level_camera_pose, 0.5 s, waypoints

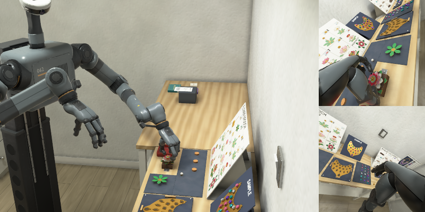R -251 611 1215, 0 100 0, 84 0 -55, 96, tips 17 -13 122, 29 106 123, 6 107 125, -18 107 121. L 27 925 1619, -1 100 1, -66 -1 75, 25, tips 17 -18 108, 27 -75 109, 6 -43 75, -13 -40 67. Base. Camera 967, -1 38 92, 100 2 0
R437653554500600500584500445096t500500500i500500500m500500500r500500500 L507731655499600501434499575025t500500500i500500500m500500500r500500500 B500500500

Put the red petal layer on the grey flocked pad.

L507731655500600501438499578024t500498500i500502500m500500501
